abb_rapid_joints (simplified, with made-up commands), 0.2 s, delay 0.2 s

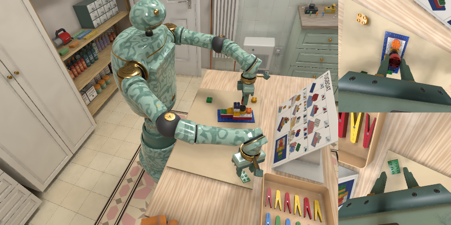R joints 89 41 -90 56 117 -97 98, 603 -374 60, 0 0 -100, -80 -61 0, 46. L joints 89 1 -78 61 117 -118 -70, 553 -11 129, 0 0 -100, 21 -98 0, 29. Torso joints 325. Base. Camera 559 -859 834, -34 65 -68, 93 36 -13
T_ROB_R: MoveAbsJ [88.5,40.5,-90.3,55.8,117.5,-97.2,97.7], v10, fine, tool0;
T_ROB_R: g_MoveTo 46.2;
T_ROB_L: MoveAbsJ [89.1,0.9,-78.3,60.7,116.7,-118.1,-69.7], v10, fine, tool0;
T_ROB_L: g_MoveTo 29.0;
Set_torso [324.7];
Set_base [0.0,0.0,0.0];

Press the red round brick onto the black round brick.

T_ROB_L: MoveAbsJ [88.8,1.3,-78.4,61.4,116.4,-117.8,-69.5], v20, fine, tool0;
T_ROB_L: g_MoveTo 19.3;
Set_base [0.0,-0.1,0.0];
